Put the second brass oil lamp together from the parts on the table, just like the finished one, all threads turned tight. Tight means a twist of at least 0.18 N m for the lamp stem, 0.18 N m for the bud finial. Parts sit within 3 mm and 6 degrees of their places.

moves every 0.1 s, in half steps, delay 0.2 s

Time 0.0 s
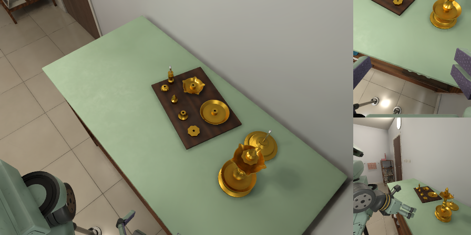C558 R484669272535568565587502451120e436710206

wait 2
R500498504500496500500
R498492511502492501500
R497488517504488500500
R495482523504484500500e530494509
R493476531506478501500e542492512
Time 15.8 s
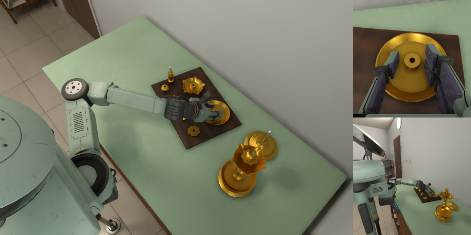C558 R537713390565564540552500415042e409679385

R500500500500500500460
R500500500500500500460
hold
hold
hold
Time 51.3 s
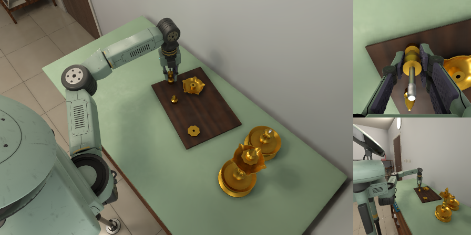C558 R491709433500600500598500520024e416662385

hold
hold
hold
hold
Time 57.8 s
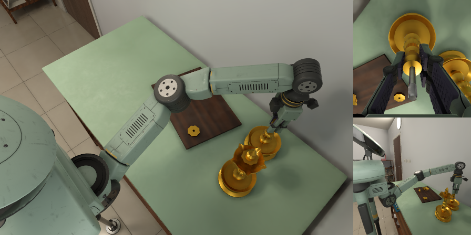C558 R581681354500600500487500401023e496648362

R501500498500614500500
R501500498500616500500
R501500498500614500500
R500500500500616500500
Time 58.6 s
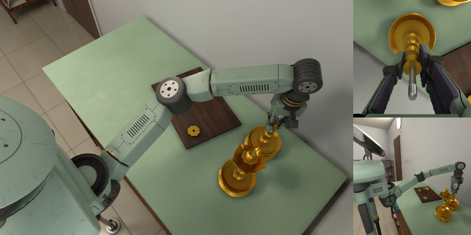C558 R581681354500600500402500519023e497651362

R498500499500608500500
R498500499500568500500
R498500499500530500500
hold
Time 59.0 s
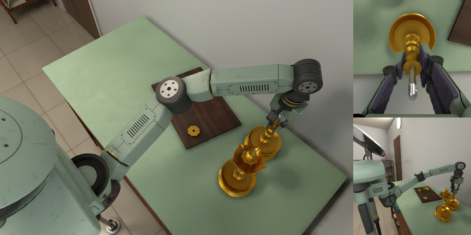C558 R581681354500600500445500583023e497650362

hold
R500498500500500500500
hold
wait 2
R500500500500500500512
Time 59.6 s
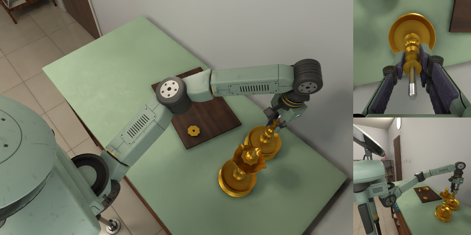C558 R581681354500600500457500590023e497651362

hold
hold
hold
R500500500500496500500
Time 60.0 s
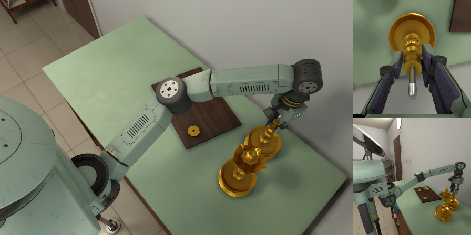C558 R581681354500600500457500590034e497651362

R498500499500462500500
R498500499500420500500
R499500502500392500500
R500502500500386500500
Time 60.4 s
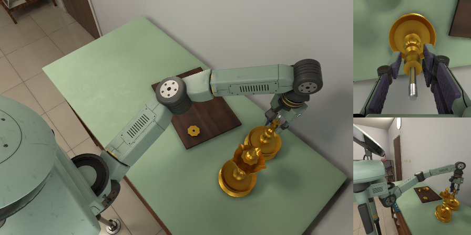C558 R581681353500600500448500586035e497651362

R500502500500388500500
R500500500498388499500
R500498500498386499500
R499500502500386500500
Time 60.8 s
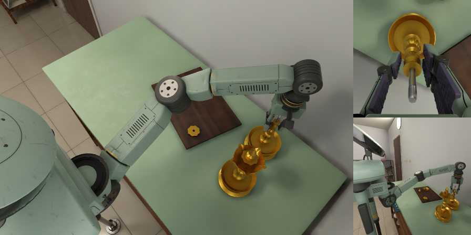C558 R581681353500600500403499525035e496649362

R500500500500388500500
R500500500500388500500
R500500500500388500500
R500500500500388500500
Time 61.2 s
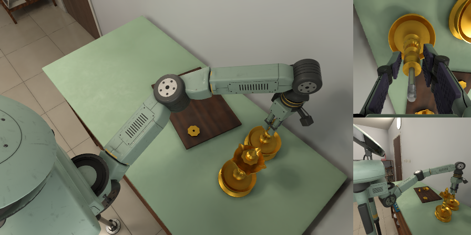C558 R581681353500600500421500438035e495647362

R500500500500386500500
R500500500500388500500
R500500500500388500500
R499500502500388500500
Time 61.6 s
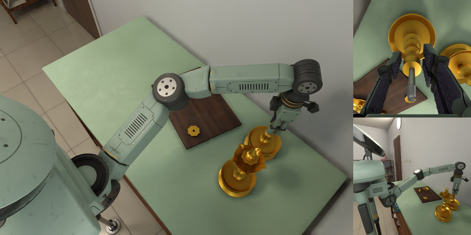C558 R581681353500600500490500401035e495645361

R500498500500388500500
R500500500500388500500
R501500498500386500500
R500500500500386500500
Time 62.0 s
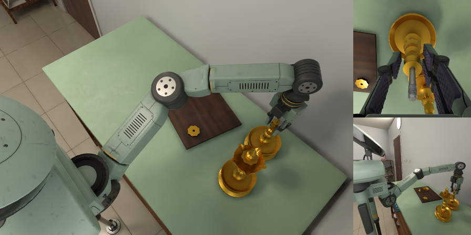C558 R581681354500600500564500423035e494643360

R500498500500388500500
R500500500500386500500
R500500500500386500500
R500500500500386500500
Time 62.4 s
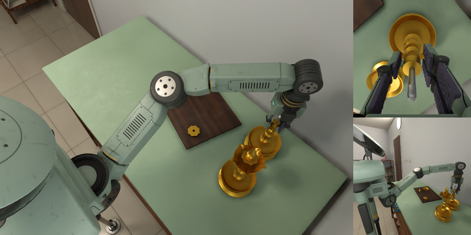C558 R581681354500600500600500493035e493640359

R500500500500386500500
R500498500500390500500
R500500500500422500500
R500500500500466500500
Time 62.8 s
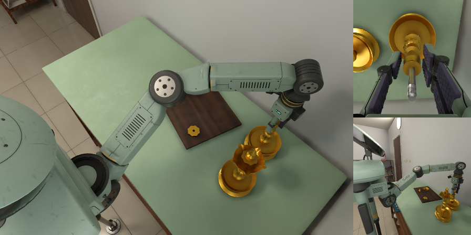C558 R581681353500600500573500568035e493637358

hold
R500500500500500500465
hold
hold
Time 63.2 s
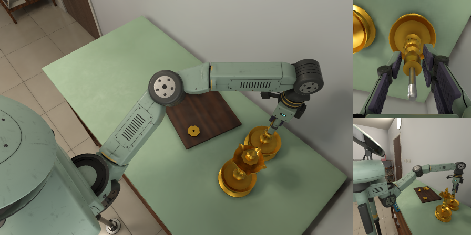C558 R581681353499600500554500584035e493636357

hold
hold
hold
hold
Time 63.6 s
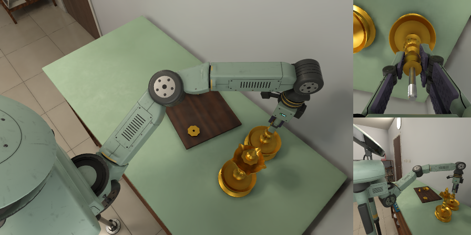C558 R581681353499600500555500584023e493636357

hold
R500500500500504500500
R500500500500538500500
R500500500500580500500
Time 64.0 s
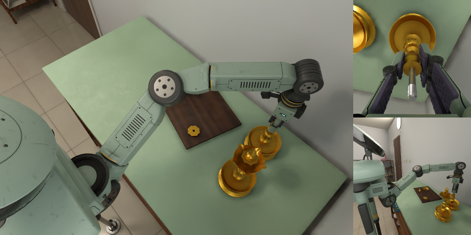C558 R581681354499600500555500584023e493636357

R500500500498606499500
R500500500498614499500
R500500500500616500500
R500500500500614500500
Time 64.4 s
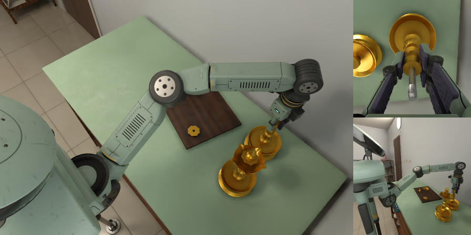C558 R581681354500600500591500541023e493637358

R500500500500614500500
R500500500500614500500
R500500500500614500500
R500500500500614500500
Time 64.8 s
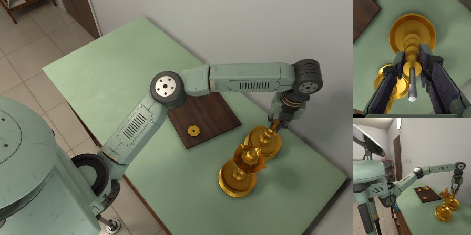C558 R581681354500600500592500461023e494641359

R500500500500614500500
R500500500500614500500
R500500500500614500500
R500500500500614500500
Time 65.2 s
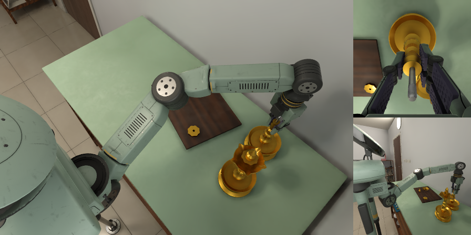C558 R581681354500600500534500406023e494643361

R500500500500616500500
R500500500500614500500
R500500500500616500500
R500500500500614500500
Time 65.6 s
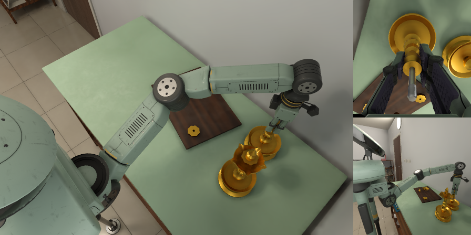C558 R581681354500600500455500411023e495646361

R500500500500616500500
R500500500500614500500
R500500500500614500500
R500500500500614500500
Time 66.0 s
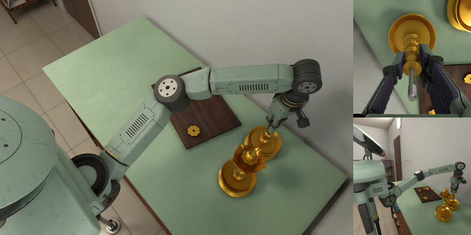C558 R581681354500600500404500472023e496648362

R500500500500614500500
R500500500500614500500
R500500500500616500500
R500500500500612500500
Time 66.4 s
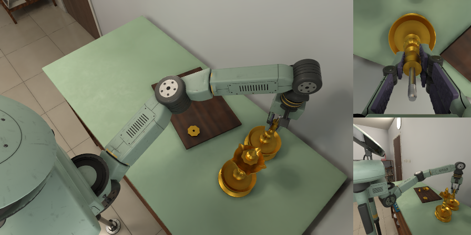C558 R581681354500600500414500550023e496650362

R500500500500580500500
R500500500500536500500
hold
hold
